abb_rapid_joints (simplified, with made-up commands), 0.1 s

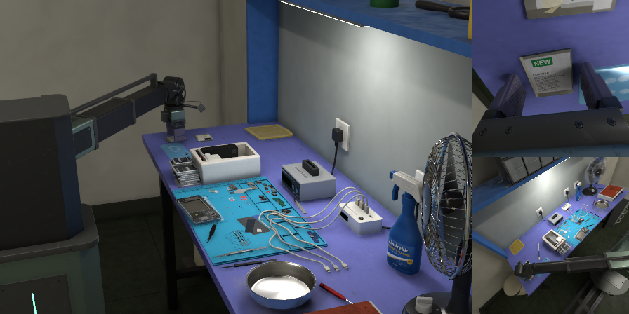R joints 41 196 196 0 -90 44, 649 -519 19, 0 0 -100, -100 -8 0, 76. Torso joints 492. Camera -1478 -72 762, 89 -28 -36, -31 -95 -1
MoveAbsJ [40.9,196.0,196.0,-0.1,-89.9,44.4], v10, fine, tool0;
g_MoveTo 76.0;
Set_torso [492.0];

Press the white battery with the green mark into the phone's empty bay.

! wait
